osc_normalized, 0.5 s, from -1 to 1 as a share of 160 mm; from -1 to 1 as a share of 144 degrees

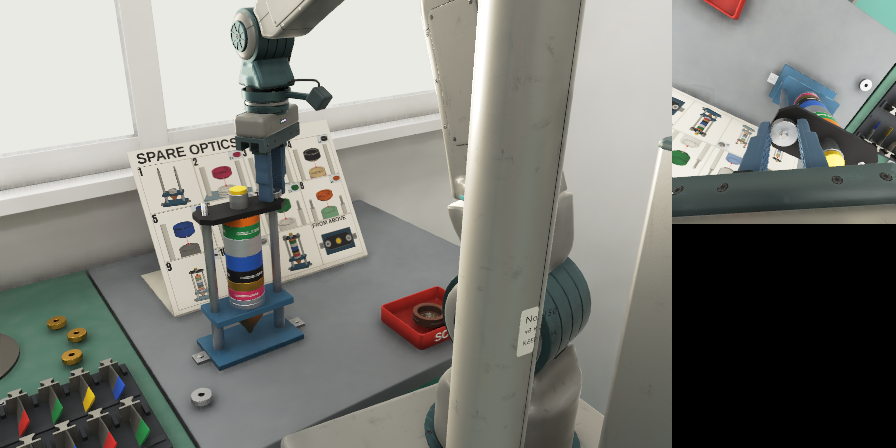R 475 104 250, 0 0 -100, -67 75 0, 27. Camera -319 378 541, 83 -40 -39, -44 -90 -1

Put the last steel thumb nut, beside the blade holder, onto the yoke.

[0.000, 0.002, 0.050, 0.000, 0.000, 0.002, 0.29]
